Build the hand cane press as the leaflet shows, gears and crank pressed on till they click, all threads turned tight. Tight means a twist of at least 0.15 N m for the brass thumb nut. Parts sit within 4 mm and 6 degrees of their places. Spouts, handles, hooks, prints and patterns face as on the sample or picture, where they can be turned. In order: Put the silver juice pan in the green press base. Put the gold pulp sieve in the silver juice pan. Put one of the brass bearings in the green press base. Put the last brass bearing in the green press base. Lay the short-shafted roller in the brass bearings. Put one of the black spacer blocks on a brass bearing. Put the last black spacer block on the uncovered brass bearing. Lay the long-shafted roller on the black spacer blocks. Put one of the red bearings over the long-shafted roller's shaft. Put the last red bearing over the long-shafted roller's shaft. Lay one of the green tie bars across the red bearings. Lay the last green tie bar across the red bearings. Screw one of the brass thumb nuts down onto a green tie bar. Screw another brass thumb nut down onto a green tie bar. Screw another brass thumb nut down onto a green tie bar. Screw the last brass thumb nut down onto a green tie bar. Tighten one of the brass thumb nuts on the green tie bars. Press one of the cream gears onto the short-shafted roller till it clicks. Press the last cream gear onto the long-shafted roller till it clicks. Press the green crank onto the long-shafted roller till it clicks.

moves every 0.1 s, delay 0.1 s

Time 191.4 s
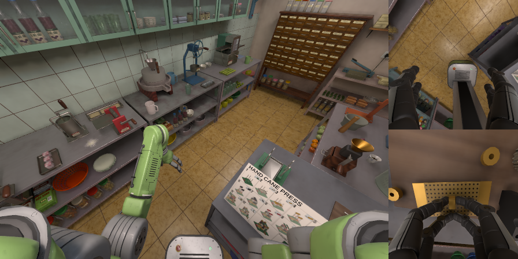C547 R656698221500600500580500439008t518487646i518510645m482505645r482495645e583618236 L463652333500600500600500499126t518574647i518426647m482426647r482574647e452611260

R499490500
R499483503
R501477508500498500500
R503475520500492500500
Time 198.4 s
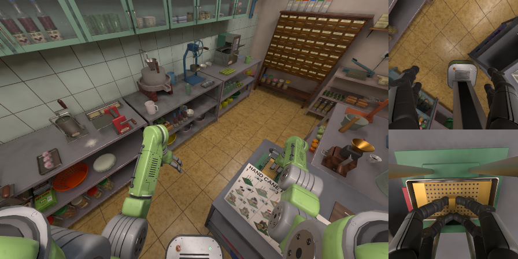C547 R632695353500600499573501569011t518485646i518512646m482506646r482493646e588607295 L463652332500600500600500499126t518574647i518426647m482426647r482574647e452611259

Rt500498500i500502500m500502500r500498500
Rt500494500i500505500m500507500r500493500
Rt500488500i500512500m500516500r500484500
Rt500484500i500516500m500521500r500480500
Rt500483500i500520500m500522500r500479500
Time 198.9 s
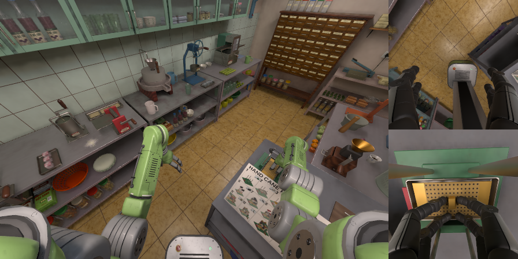C547 R632695353500600499573501569023t518478646i518517646m482514646r482486646e588607295 L463652332500600500600500499126t518574647i518426647m482426647r482574647e452611259

Rt500483500i500524500m500521500r500480500
Rt500483500i500528499m500520500r500480500
Rt500484500i500530497m500518500r500482500
Rt500491500i500522498
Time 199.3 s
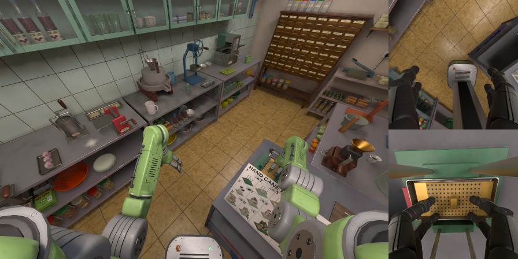C547 R632695353500600499573501569072t518456646i518544646m482540646r482460647e588607295 L463652332500600500600500499126t518574647i518426647m482426647r482574647e452611259

Rt500497500i500502501m500509500
Rt500501500i500492502m500506500r500497500
R499498499t500501500i500490502
R499496499
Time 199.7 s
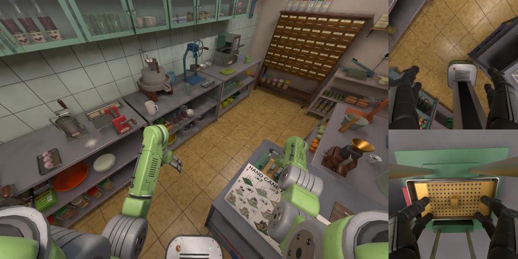C547 R632695353500600499573501569097t518447646i518560645m482552646r482449646e588607295 L463652332500600500600500499126t518574647i518426647m482426647r482574647e452611259

R499493499m500499500
R499489499
R498484498m500498500
R498476499
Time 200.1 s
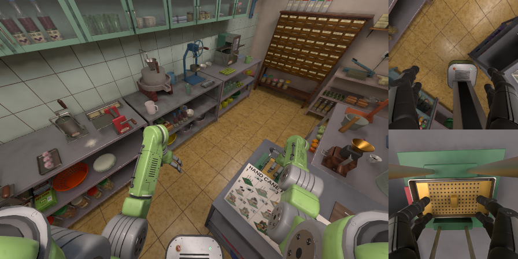C547 R632693353500600499573501569089t518448646i518553647m482554646r482448647e587607294 L463652332500600500600500499126t518574647i518426647m482426647r482574647e452611259

R499468499
R499459499
R499454498
R499452499
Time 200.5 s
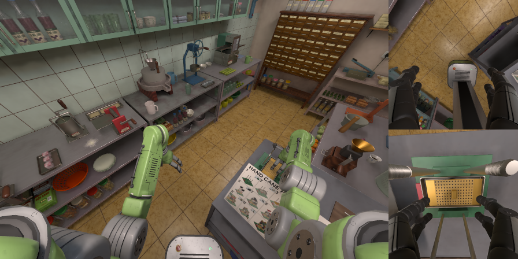C547 R632680353501600499573500569089t518448646i518553647m482553646r482448647e586603292 L463652332500600500600500499126t518574647i518426647m482426647r482574647e452611259

R499455499
R499463499
R499471499
R499480499
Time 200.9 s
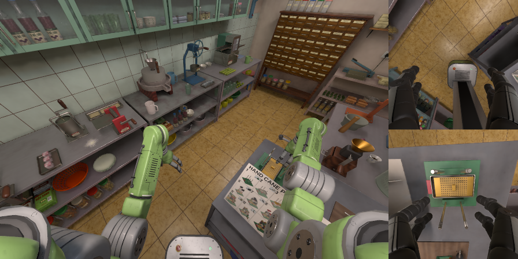C547 R632661353501600499573500569089t518448646i518553647m482553646r482448647e585595291 L463652332500600500600500499126t518574647i518426647m482426647r482574647e452611259

R499487499
R499493499
hold
hold
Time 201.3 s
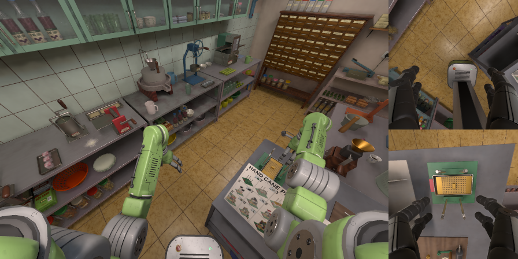C547 R632655353500600499573500569089t518448646i518553647m482553646r482448647e585592291 L463652332500600500600500499126t518574647i518426647m482426647r482574647e452611259

hold
B498498500
B491490500
B481480500
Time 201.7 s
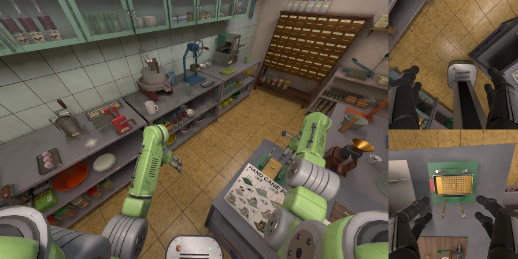C547 R632655353501600499573501569089t518448646i518553647m482553646r482448647e585592291 L463652332500600500600500499126t518574647i518426647m482426647r482574647e452611259

B471470500
B464463499
B459458499
B457457499
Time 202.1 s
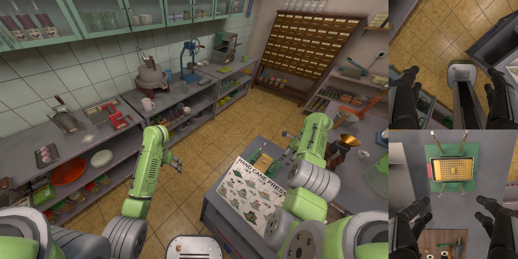C547 R633655352501600499573500569089t518448646i518553647m482553646r482448647e584592292 L464652331500600500600500499126t518574647i518426647m482426647r482574647e451611259

B459459499
B464463499
B471469500
B479478500
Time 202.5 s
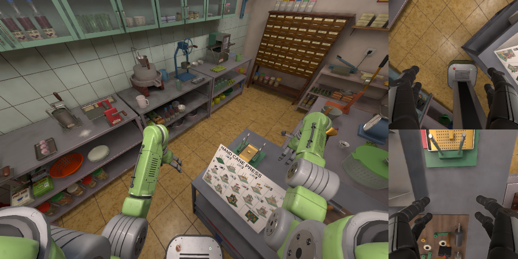C546 R631656354500600499573501569089t518448646i518553647m482553646r482448647e582592295 L462652333500600500600500499126t518574647i518426647m482426647r482574647e449611262

B488488500
hold
hold
hold
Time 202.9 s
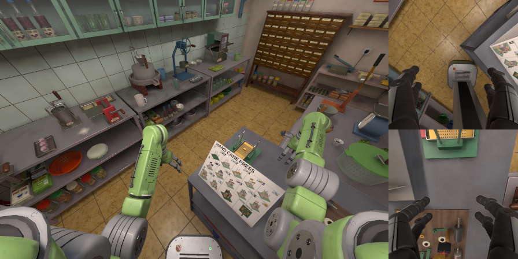C547 R631655354500600499573501569089t518448646i518553647m482553646r482448647e584592293 L462652333500600500600500499126t518574647i518426647m482426647r482574647e451611260

hold
hold
hold
hold
